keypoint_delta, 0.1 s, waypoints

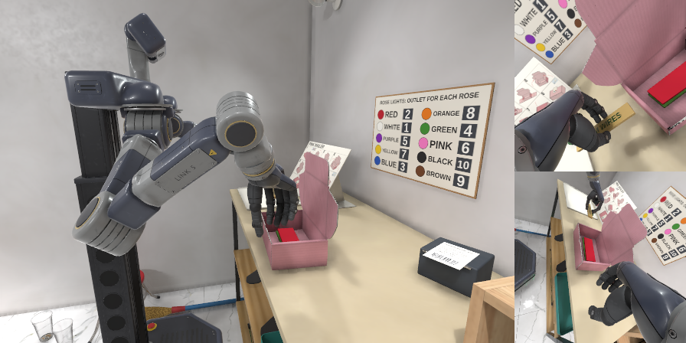R 14 213 490, 0 100 0, 47 0 88, 42, tips 15 18 124, 21 75 126, 4 75 126, -12 76 121, -27 77 109. L 58 283 974, 0 100 0, -100 0 0, 22, tips 15 -25 124, 24 -62 126, 6 -61 126, -10 -41 59, -21 -41 53. Base. Camera 414, 0 21 98, 100 2 0

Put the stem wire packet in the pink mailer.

R500500500503500503499500495t500500500i500501500r499500500l500500500 L512499433514500498485500502t501492498i499503499m500504498r500500500l500500500 B500500500
